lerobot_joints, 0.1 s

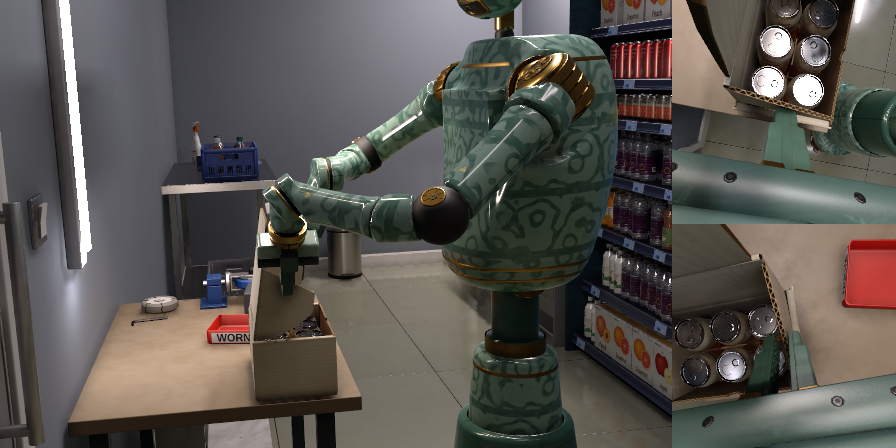R joints 48 45 -71 116 60 -94 96, 452 -191 1024, 47 1 -88, 0 -100 -1, 11. L joints 51 22 -58 82 98 -91 -21, 480 46 1026, -1 -47 -88, -100 5 -1, 0. Torso joints 499. Base. Camera 651 1542 1417, -17 -97 -18, -98 18 -4
{"right_j1.pos": 48.4, "right_j2.pos": 45.3, "right_j3.pos": -71.3, "right_j4.pos": 115.6, "right_j5.pos": 60.3, "right_j6.pos": -93.6, "right_j7.pos": 96.0, "right_grip.pos": 10, "left_j1.pos": 51.1, "left_j2.pos": 22.3, "left_j3.pos": -57.9, "left_j4.pos": 81.5, "left_j5.pos": 98.3, "left_j6.pos": -90.9, "left_j7.pos": -21.0, "left_grip.pos": 0, "t1.pos": 499.3, "forward.pos": 0.0, "left.pos": 0.0, "turn_left.pos": 0.0}

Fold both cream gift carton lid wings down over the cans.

{"right_j1.pos": 48.4, "right_j2.pos": 41.8, "right_j3.pos": -71.4, "right_j4.pos": 114.6, "right_j5.pos": 60.8, "right_j6.pos": -100.1, "right_j7.pos": 104.5, "right_grip.pos": 10, "left_j1.pos": 51.2, "left_j2.pos": 21.4, "left_j3.pos": -58.2, "left_j4.pos": 81.4, "left_j5.pos": 98.0, "left_j6.pos": -90.8, "left_j7.pos": -20.4, "left_grip.pos": 0, "t1.pos": 499.3, "forward.pos": 0.0, "left.pos": 0.0, "turn_left.pos": 0.0}
